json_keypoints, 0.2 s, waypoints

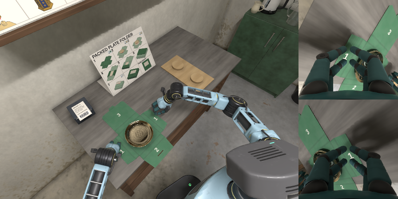R 562 -47 876, 22 35 -91, -26 -88 -40, 5, tips 18 -11 131, 19 11 131, -19 11 131, -19 -11 131. L 470 271 874, 37 -18 -91, 69 -61 40, 6, tips 19 11 131, 19 -11 131, -19 -11 131, -19 11 131. Base. Camera 146 249 1745, 48 -28 -83, -51 -86 0
{"right": {"points": [534.8, -88.8, 984.9, 564.9, -35.6, 880.9, 558.3, -57.9, 870.7], "thumb": [18.3, -10.8, 130.9], "index": [18.6, 10.7, 130.6], "middle": [-18.6, 10.6, 130.9], "ring": [-18.6, -10.7, 131.1]}, "left": {"points": [425.9, 292.2, 983.8, 479.4, 262.6, 879.7, 461.2, 278.5, 869.2], "thumb": [18.6, 11.5, 130.8], "index": [18.6, -11.1, 130.9], "middle": [-18.6, -10.9, 131.0], "ring": [-18.6, 10.9, 130.6]}, "base": [0.0, 0.0, 0.000]}

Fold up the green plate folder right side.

{"right": {"points": [531.7, -124.6, 954.4, 566.0, -53.3, 863.3, 560.6, -73.4, 849.0], "thumb": [18.3, -10.6, 130.9], "index": [18.6, 11.0, 130.7], "middle": [-18.6, 10.0, 130.6], "ring": [-18.6, -11.1, 130.7]}, "left": {"points": [404.4, 318.5, 953.7, 472.5, 276.7, 863.2, 456.5, 291.6, 848.2], "index": [18.6, -11.6, 131.3], "middle": [-18.6, -11.0, 131.1], "ring": [-18.6, 11.0, 130.6]}, "base": [0.0, -0.1, 0.000]}
